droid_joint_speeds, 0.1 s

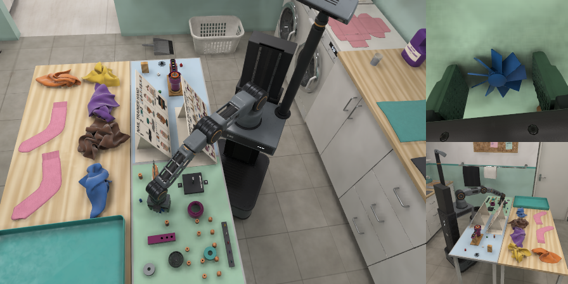R joints 21 80 41 0 59 -36, 640 -226 14, 0 0 -100, -26 97 0, 71. Torso joints 558. Base. Camera 1062 116 1347, -54 -16 -83, -38 92 7

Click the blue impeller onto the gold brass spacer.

[0.00, 0.00, 0.00, 0.00, 0.00, 0.00, 0.49, 0.000, 0.000, 0.000, 0.00]
